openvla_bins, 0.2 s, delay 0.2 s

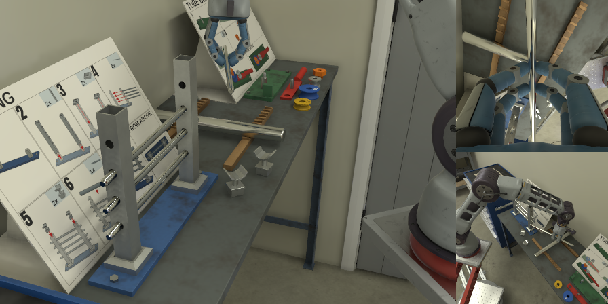R -4 -215 1149, -5 90 44, 100 2 7, 6, tips 19 -10 146, 18 12 146, -18 11 146, -18 -11 146. Base. Camera 539, 0 -88 -47

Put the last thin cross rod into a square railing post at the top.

130 124 113 129 151 136 0 128 128 128 128 128 128 128 128 128 128 128 128 128 128 128
